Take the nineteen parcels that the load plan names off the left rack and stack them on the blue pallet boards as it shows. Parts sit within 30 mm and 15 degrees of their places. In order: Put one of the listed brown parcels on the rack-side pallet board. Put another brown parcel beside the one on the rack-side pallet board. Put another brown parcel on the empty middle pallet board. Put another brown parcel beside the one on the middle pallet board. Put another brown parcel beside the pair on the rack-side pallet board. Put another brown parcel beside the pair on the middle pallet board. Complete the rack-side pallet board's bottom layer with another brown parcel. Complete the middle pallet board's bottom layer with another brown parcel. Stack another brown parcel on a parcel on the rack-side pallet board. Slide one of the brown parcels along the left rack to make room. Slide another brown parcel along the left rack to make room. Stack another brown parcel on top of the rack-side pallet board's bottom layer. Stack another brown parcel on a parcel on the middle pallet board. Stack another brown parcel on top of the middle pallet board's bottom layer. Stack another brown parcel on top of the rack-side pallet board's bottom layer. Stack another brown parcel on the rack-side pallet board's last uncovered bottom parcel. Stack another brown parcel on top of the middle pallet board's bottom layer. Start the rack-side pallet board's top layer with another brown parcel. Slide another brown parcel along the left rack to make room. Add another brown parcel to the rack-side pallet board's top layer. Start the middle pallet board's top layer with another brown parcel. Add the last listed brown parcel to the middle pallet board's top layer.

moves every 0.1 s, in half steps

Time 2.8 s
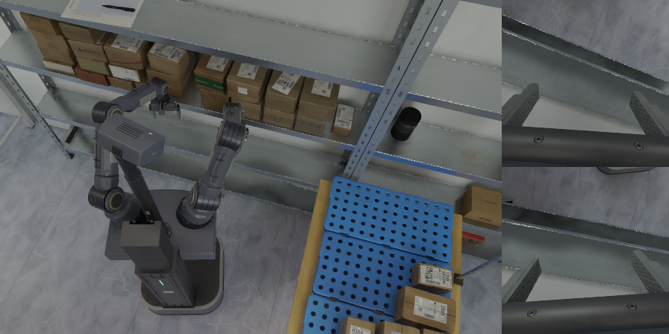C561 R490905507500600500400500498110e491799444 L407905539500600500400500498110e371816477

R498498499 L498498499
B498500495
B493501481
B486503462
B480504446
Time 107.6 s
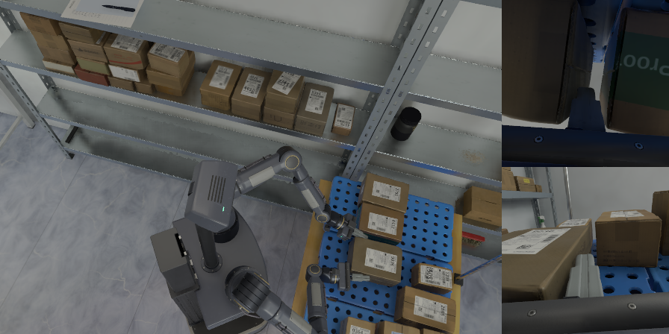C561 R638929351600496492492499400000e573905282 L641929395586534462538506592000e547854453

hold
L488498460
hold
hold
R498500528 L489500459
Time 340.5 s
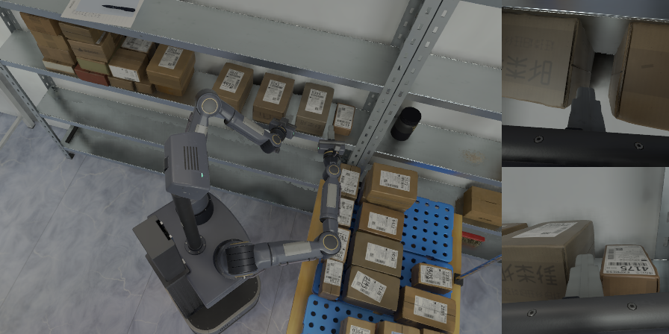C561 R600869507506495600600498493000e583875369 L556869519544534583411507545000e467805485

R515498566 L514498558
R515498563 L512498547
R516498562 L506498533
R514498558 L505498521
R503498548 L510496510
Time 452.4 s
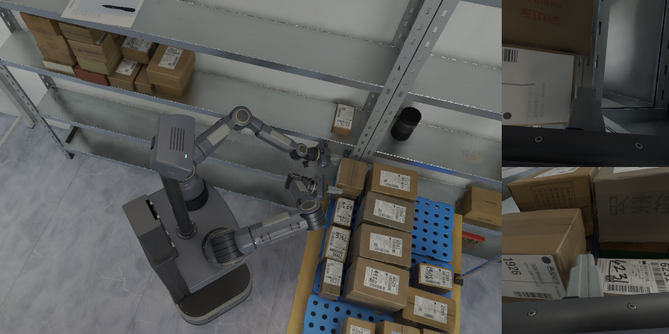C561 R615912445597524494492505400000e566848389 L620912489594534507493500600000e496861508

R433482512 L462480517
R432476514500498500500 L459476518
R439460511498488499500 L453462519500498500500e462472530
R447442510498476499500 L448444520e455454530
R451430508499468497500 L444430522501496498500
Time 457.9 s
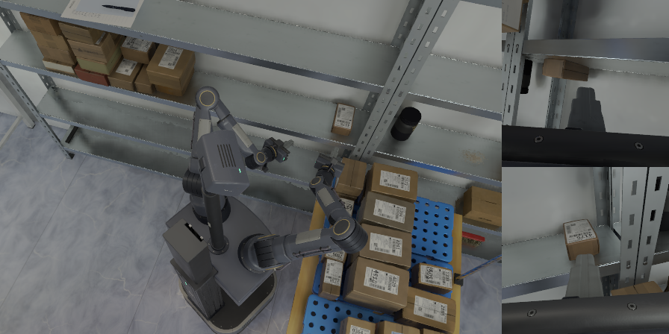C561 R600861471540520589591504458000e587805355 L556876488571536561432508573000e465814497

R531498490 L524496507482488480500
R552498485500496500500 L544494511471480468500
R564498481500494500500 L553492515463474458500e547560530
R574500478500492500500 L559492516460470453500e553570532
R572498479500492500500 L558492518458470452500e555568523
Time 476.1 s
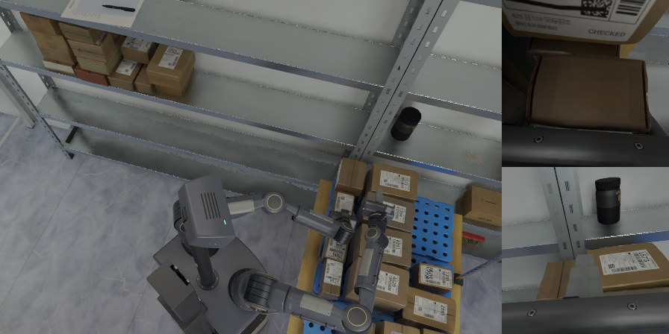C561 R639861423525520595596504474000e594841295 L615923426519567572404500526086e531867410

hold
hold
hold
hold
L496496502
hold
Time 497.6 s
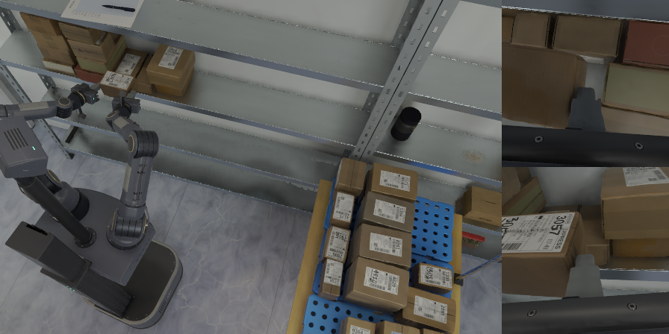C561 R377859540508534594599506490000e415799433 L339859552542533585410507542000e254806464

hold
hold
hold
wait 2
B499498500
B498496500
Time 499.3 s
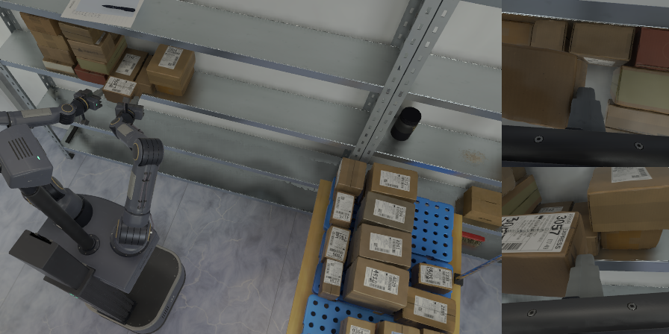C561 R382859532508534594599506490000e420799425 L344859543542533584410507542000e260806456

B495493500
B495494500
B496494500
B497495501
hold
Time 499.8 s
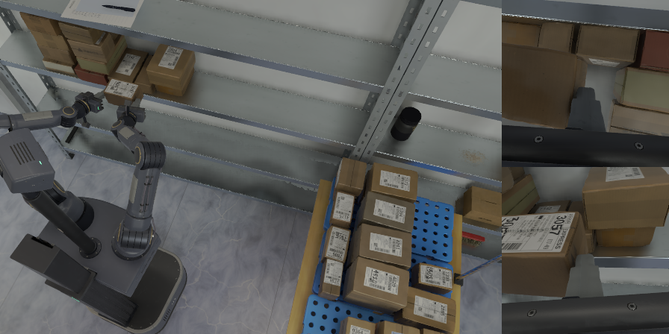C561 R384859529507534594599506490000e422799422 L346859540542533585410507542000e262806452

B499499500
hold
B499498500
B498497500
B497496500
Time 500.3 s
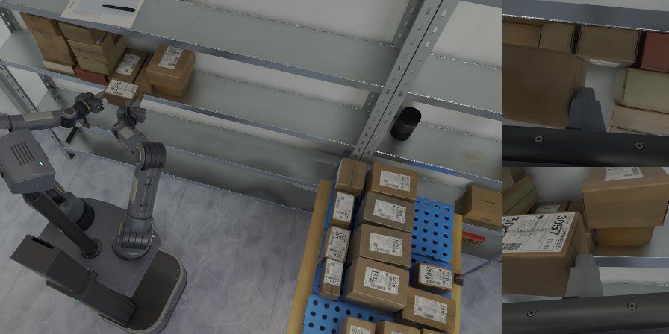C561 R384859528507534594599506490000e423799421 L347859540542533585410507542000e262806451

B496495500
B496493500
B495492500
B495492500
B494491500
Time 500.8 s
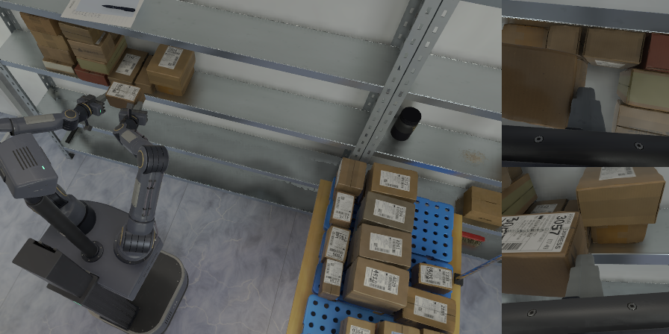C561 R386859525507534594599506490000e425799418 L349859536542533584410507542000e265806448

B494491500
B494491500
B494491500
B494492500
B495492500
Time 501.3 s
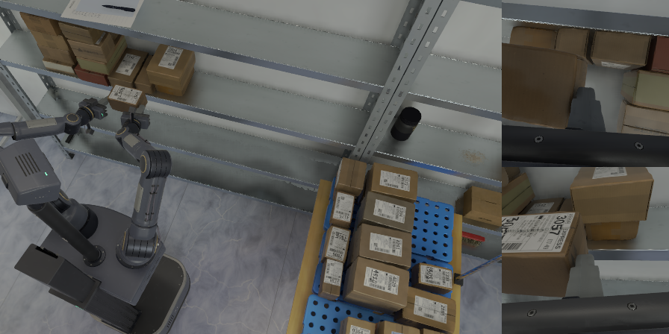C561 R389859521507534594599506490000e428799413 L352859532542533584410507542000e268806443

B496493500
B496494501
B497496500
B498497500
hold
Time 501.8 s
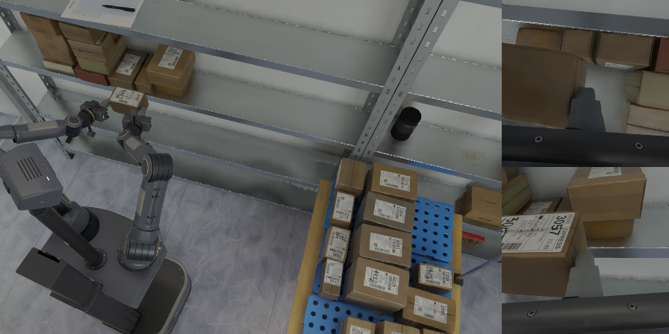C561 R391859517507534594599506490000e430799410 L354859529542533585410507542000e269806441

B499499500
B499499500
B498497500
B497496500
B497495500
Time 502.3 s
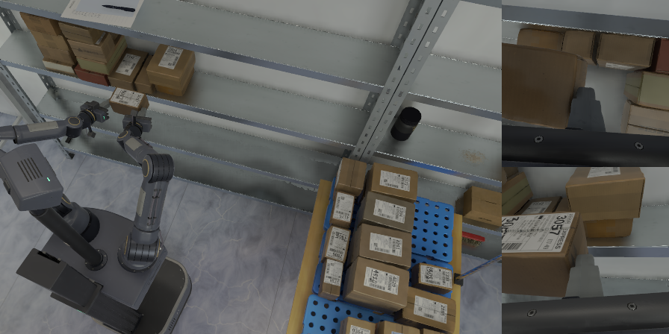C561 R392859516507534594599506490000e431799409 L354859528542533585410507542000e270806439

B496494500
B495493500
B494492500
B494491500
B494491501
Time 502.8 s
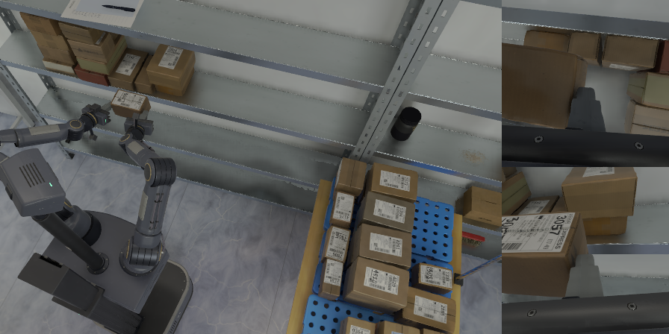C561 R394859513507534594599506490000e433799405 L357859524542533585410507542000e273806436

B494491501
B495491500
B495491500
B495492500
B495493500
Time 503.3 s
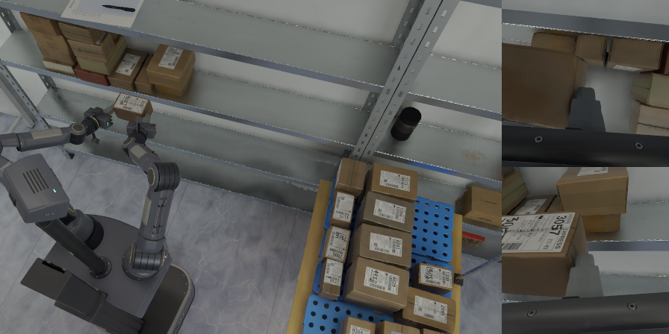C561 R397859508507534594599506490000e436799401 L360859520542533585409507542000e276806431

B496494500
B497496500
B497497500
hold
hold
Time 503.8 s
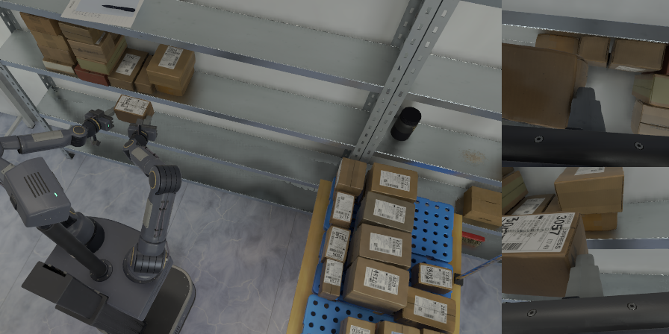C561 R399859506507534594599506490000e437799399 L361859517542533585409507542000e277806429

hold
B500499500
hold
hold
hold
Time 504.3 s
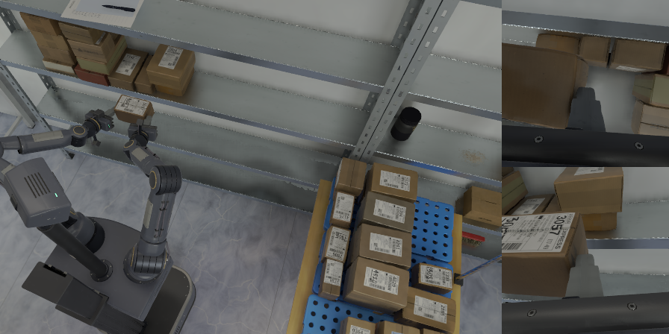C561 R399859506507534594599506490000e438799399 L361859517542533585409507542000e277806429

hold
hold
B500499498
B501497496
B502495493
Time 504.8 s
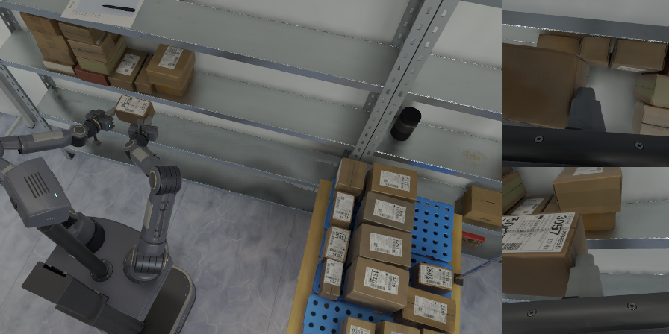C561 R400859506508534594599506490000e438799398 L362859517542533584410507542000e278806429

B502494491
B502493489
B502492487
B503490486
B503490485
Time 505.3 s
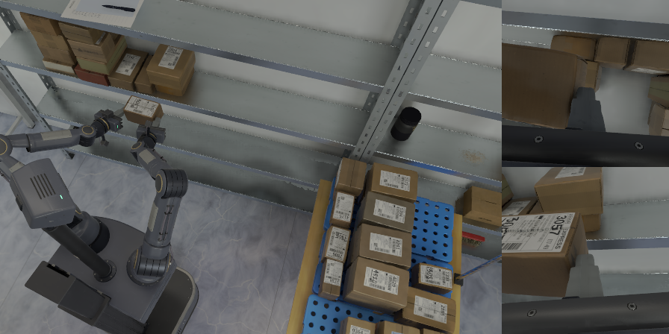C561 R410859504512534593599506486000e444799395 L373859516546533583412507546000e285806432

B503490485
B503490484
B503490485
B503491486
B503491487
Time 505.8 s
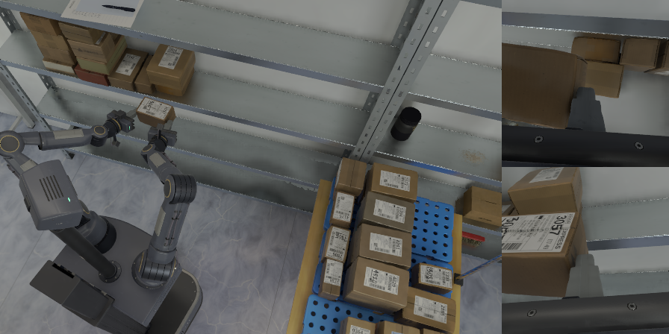C561 R423859500517534593598506480000e451799390 L387859515550533580414507551000e294806436

B503492489
B502494491
B501496493
B501497495
hold
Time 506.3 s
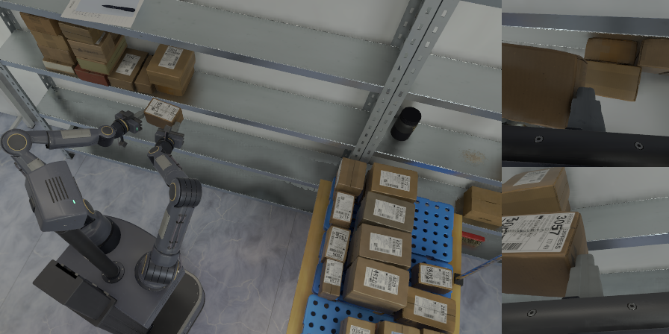C561 R431859498519534592597506477000e455799387 L395859514552533578416507553000e300806438

B500499498
B500498497
B501496494
B502495492
B503493490
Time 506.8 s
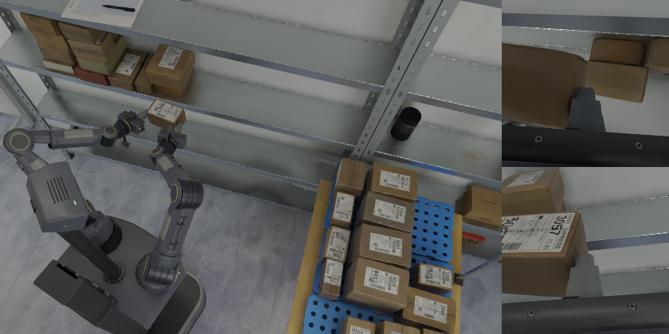C561 R435859497521534592597506476000e457799385 L399859513554533578417507555000e303806439

B503492488
B503491486
B502491485
B503490485
B503490485
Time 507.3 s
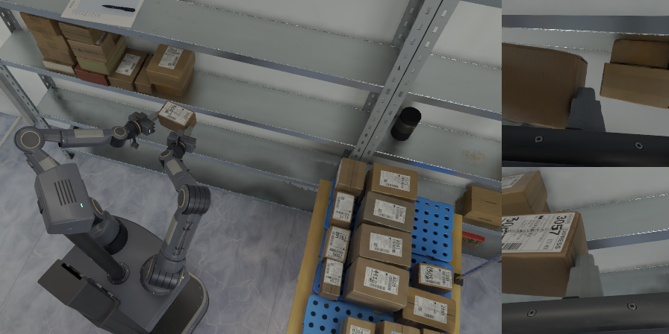C561 R446859493525534591596506471000e463799380 L411859511557533575419507559000e312806441

B503489484
B503490485
B503491487
B503492488
B502494490
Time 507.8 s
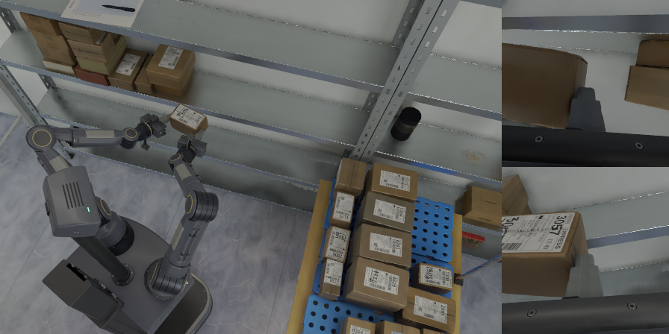C561 R458859488530534589594506466000e469799375 L424859508561533572422507563000e321806443

B501495493
B501497495
hold
B501499498
B500498497
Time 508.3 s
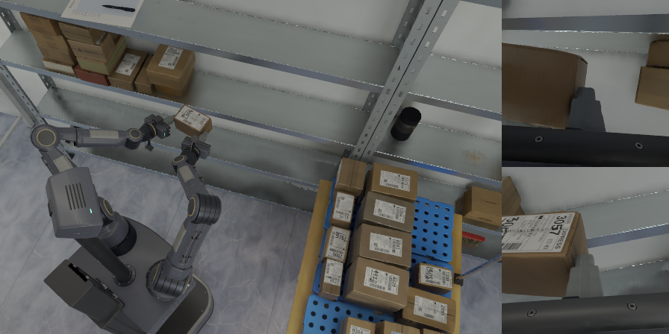C561 R462859486531534589593506465000e471799373 L428859507562533571423507564000e324806444

B501496495
B501495493
B502494490
B503493488
B503491487
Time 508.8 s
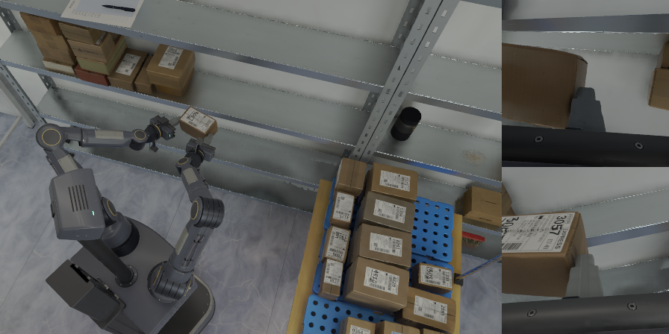C561 R467859484534534588592506462000e474799370 L434859505564533569425507566000e329806445

B503490486
B503490485
B503490484
B503490485
B503490485
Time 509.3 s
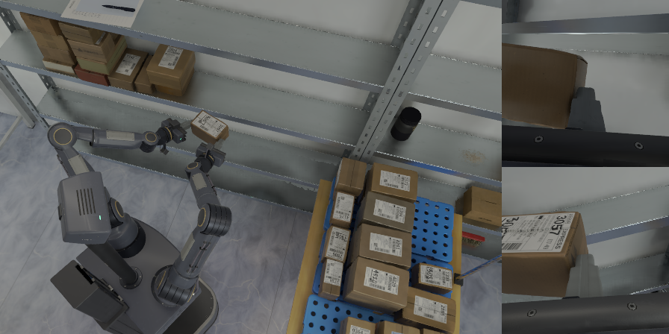C561 R480859477539534586590506457000e480799363 L448859500568533566429507570000e339806446

B503491486
B502492488
B502493490
B502494491
L511496484 B502496494
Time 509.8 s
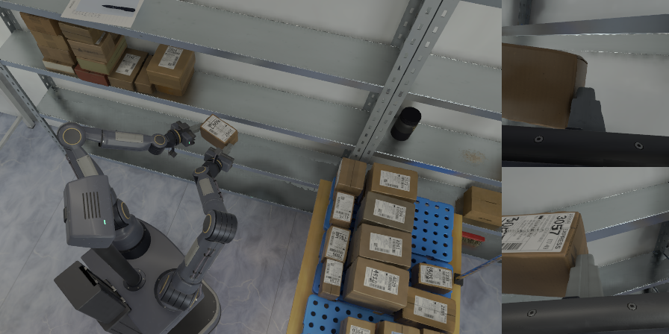C561 R489859471542534584588506453000e485799358 L458859496570533563432507573000e347806446

B501498497
hold
B500499498
B501497495
B501495492
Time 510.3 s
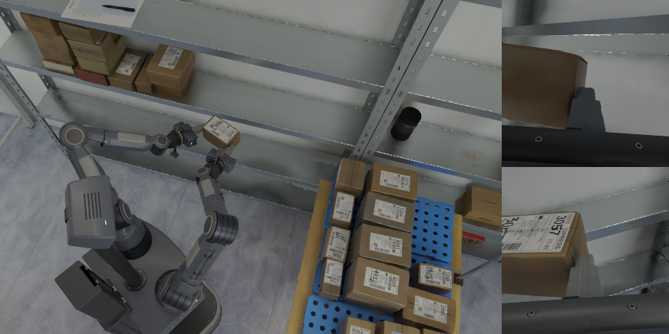C561 R491859470543534584588506453000e486799356 L460859495571533562433507574000e349806446

B502494490
B502492489
B503491487
B503490486
B503490485
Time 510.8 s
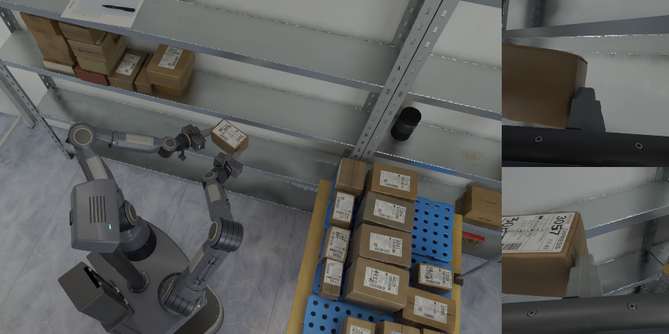C561 R500859464547534582586506449000e490799351 L471859490574533559436507577000e357806446

B503490485
B503490484
B503491485
B503491486
B503491487
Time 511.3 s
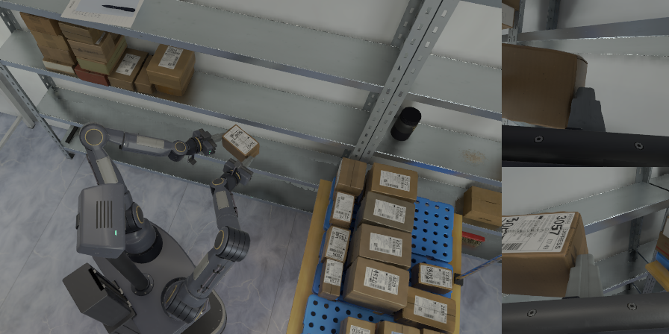C561 R511859456551534579583506444000e494799343 L483859484577533555440507580000e367806446

B502492489
B502495492
B501496494
B501498496
hold
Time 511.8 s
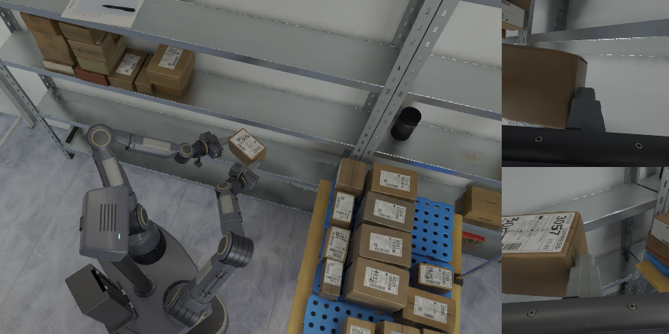C561 R517859452553534578581506442000e497799339 L489859480578533553442507581000e373806446

B501499498
B501497496
B501495493
B502494491
B502493489
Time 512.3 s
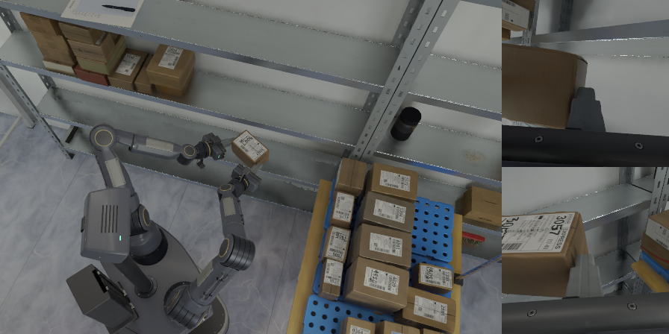C561 R520859448555534577580506440000e498799337 L493859477579533551444507583000e376806445

B503492488
B503491486
B503490485
B503489484
B503490485
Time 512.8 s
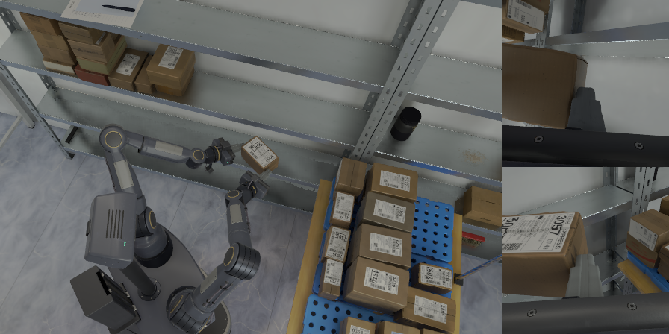C561 R528859441558534574577506437000e502799330 L503859471581533548448507585000e385806444

B503490485
B503491486
B503491487
B502493489
B502494491
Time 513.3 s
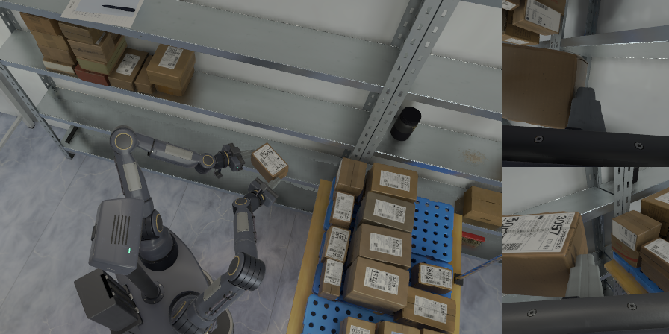C561 R538859431562534571574506433000e505799322 L515859463584533543452507588000e394806442

B501496493
B501497495
hold
B501498497
B501496494
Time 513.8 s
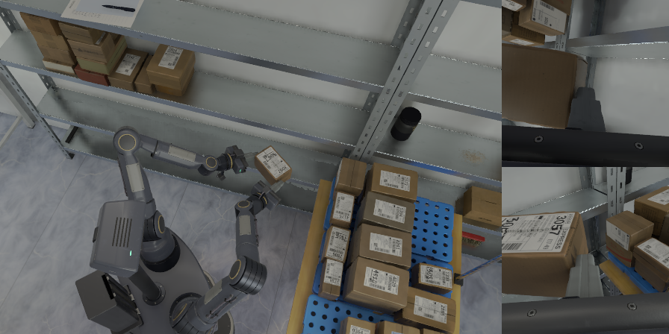C561 R541859429563534570573506432000e506799320 L518859460585533542454507588000e397806442

B501496494
hold
hold
hold
hold
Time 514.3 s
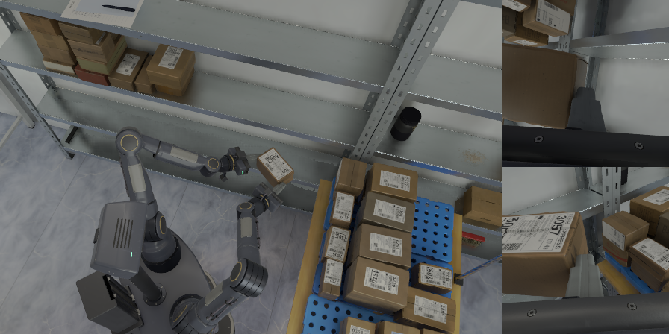C561 R542859427564534569572506431000e507799318 L520859459585533541455507589000e399806441

hold
hold
R496498495502500501500 L525498471500510500500
R510504478502506501500 L545504458500518500500
R528508459503514499500 L570508444498526499500
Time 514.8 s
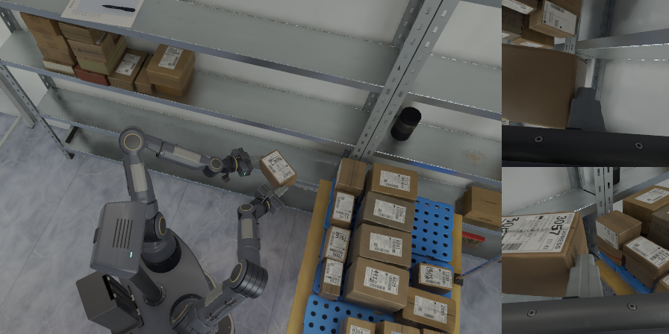C561 R546860422567534566568506427000e507798318 L525860456587534536460506591000e402807443

R539512447503518499500 L587512433499530497500
R545514441503522499500 L594514426501532498500e575546542
R546516440502522501500 L595514422500532500500e579544533
R546514440500522500500 L595514422498534499500
R545512441501522498500 L593514421498534499500
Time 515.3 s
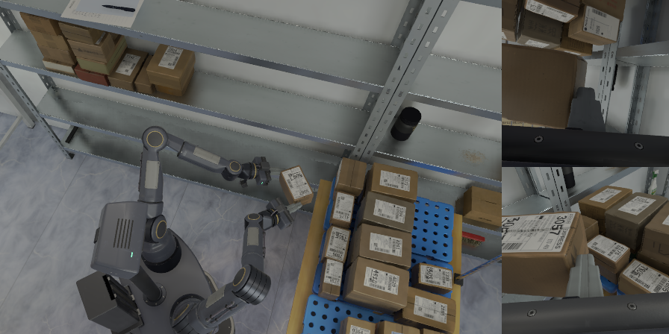C561 R560865405580534549550506414000e509799313 L547865442593534515482507598000e419817451

R547514442503522499500 L593514421499534497500
R548514443503522499500 L593514418498534499500
R547514445502524501500 L591514417500534500500
R547512445500524500500 L591512417500532500500
R547514445501524498500 L590512414498532499500
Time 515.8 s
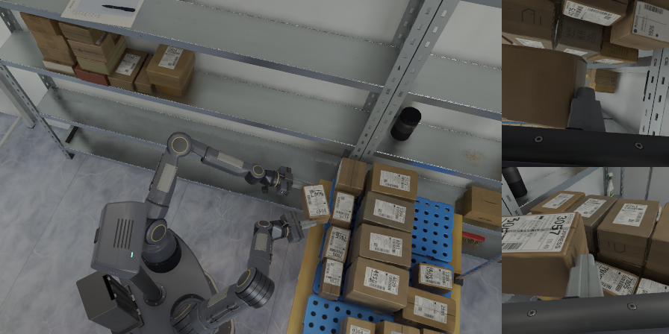C561 R574869388590534528528506404000e511800312 L571869428594534493505506600000e441823449

R548514448503522499500 L588514415498534499500
R548514448503522499500 L589516413498534499500
R549512449501524498500 L587514412498532499500
R549514449501524498500 L585514411498532499500
R547516452503522499500 L582516413498532499500e597538429
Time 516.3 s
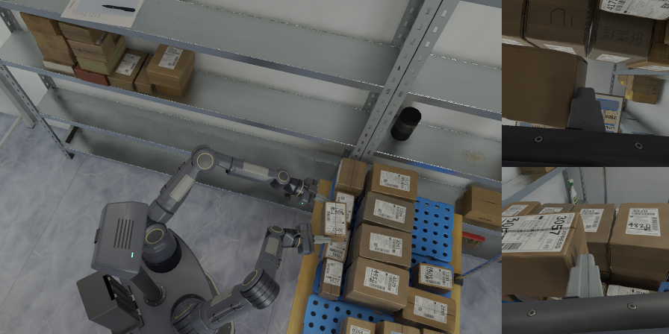C561 R588874373594533506504506400000e515803312 L593874412589534470529506595000e464828437

R542526461503518499500 L571526420500530500500
R534538472501514498500 L556538432500524500500
R523556491501506498500 L532560454
R511572505 L513578470
R505582513 L502586479497506501500
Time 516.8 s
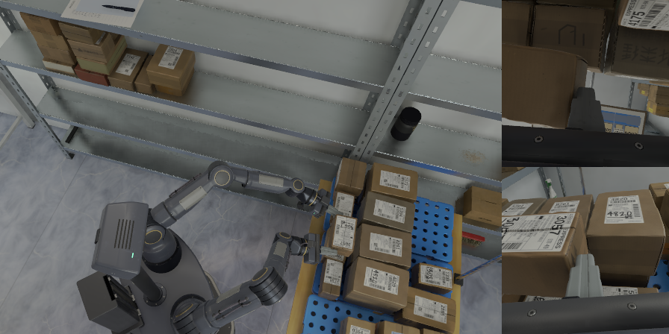C561 R595889366594533496494506400000e522811316 L605888404586534461539506592000e479842427

R504582515 L501586481
R504584515 L502586479
R504582512 L502586479
R503566514 L499570480
R501548513e514540526 L496554481
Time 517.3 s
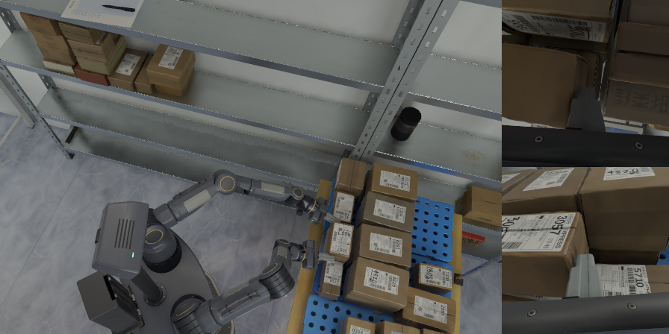C561 R596908366594533496494506400000e529825323 L606907404585534461540506592000e482858428

R500532514 L495536479
R498520513 L495526479
R498514513 L495518479
R499508512 L495512479
hold
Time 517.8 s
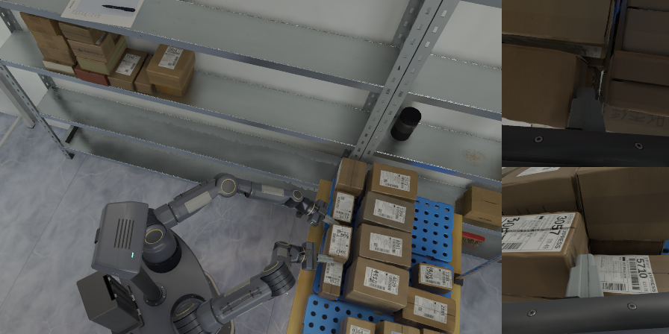C561 R597914366594533497494506400000e531829326 L606914404586534461540506592000e483864427

hold
hold
R497498508 L495500487
R496496502 L497498493
R495494497 L499498502
R496494492502498501500 L494496508
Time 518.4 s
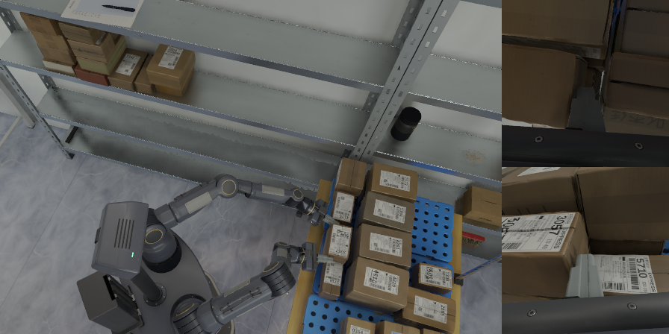C561 R596914366594533498495507400000e531829325 L607914405585534459541506591000e484865426

L475490515
L454484517
L442480518
L438480516
R500496507 L448480513
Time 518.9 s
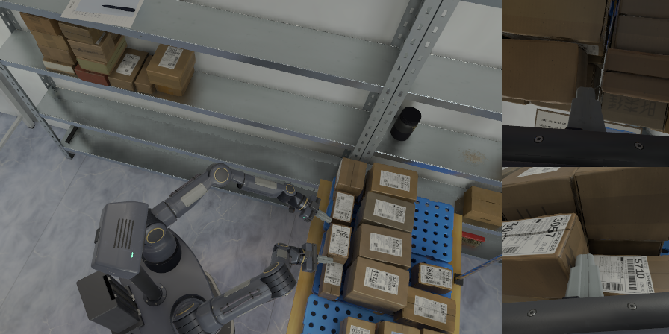C561 R596913365594533498496507400000e531828324 L598911408585534459541507591000e475859438

R504494515 L457478509
R505494521 L464478507
R505494521 L464480507
R505492521 L462480506
R505492518 L464478507
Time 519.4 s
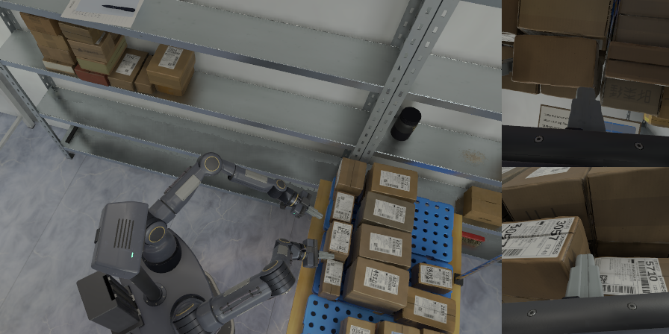C561 R598912370594533498495507400000e530829326 L587906411585534459541507591000e466854446

R499494504 L476486503
R487496494 L490494500
R460488495 L491498499
R433474505500498500500 L483494503
R426454512498490499500 L481478504
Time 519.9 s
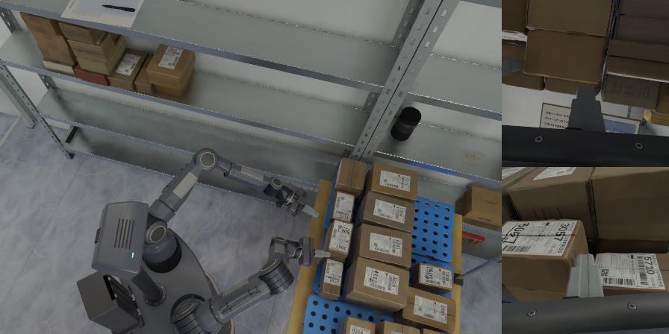C561 R591910371594533499496507400000e528826327 L583904412585534459542507591000e462852449

R434440511498480499500 L482462505501498498500
R444432508500472500500 L484448501
R448428505500468500500 L486444500501498498500e487448494
R449426507501466498500 L487440501e488444489
R451428508499466497500 L487442501500498500500e487450491
